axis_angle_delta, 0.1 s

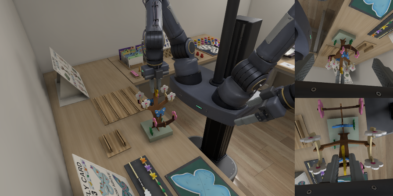R 383 -37 261, 0 1 -100, -98 21 0, 18. L 283 328 313, 18 -66 -73, 97 26 0, 110. Base. Camera 816 547 731, -45 -68 -58, -82 57 -4

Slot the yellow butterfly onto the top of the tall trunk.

right position: 0.1 -0.5 1.9; rotation: 0.88 -0.40 0.27 0.1
left position: 0.0 0.0 0.0; rotation: 0.98 -0.19 0.07 0.1
base: 0.0 0.0 0.0
